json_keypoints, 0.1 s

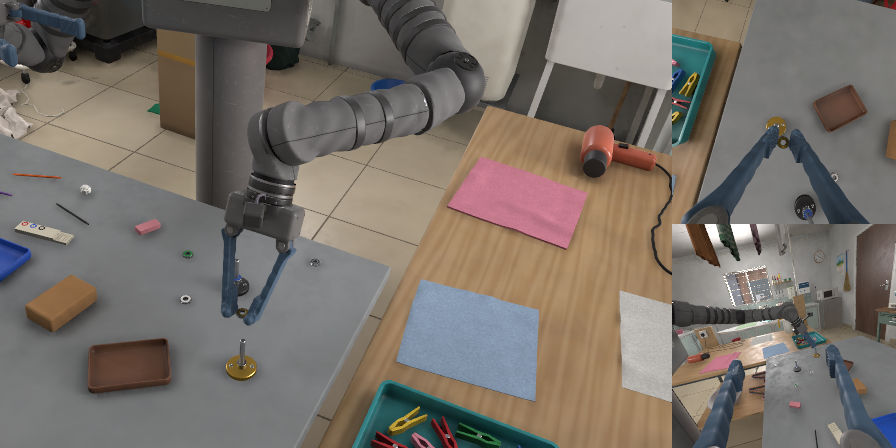R 343 -238 1086, 42 91 -7, 91 -42 -3, 124. L 672 140 873, 41 -12 -90, -28 -96 0, 17. Camera 1353 231 1539, -81 3 -59, -6 99 12
{"right": {"points": [292.3, -347.0, 1094.6, 277.3, -208.0, 1088.5, 407.8, -268.7, 1084.0]}, "left": {"points": [622.8, 154.8, 981.6, 667.1, 122.6, 873.2, 677.4, 158.0, 873.2]}}

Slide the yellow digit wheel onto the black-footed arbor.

{"right": {"points": [292.2, -346.9, 1094.7, 277.3, -207.9, 1088.6, 407.7, -268.6, 1084.0]}, "left": {"points": [564.9, 142.2, 987.4, 610.7, 118.0, 878.7, 616.4, 137.3, 878.6]}}
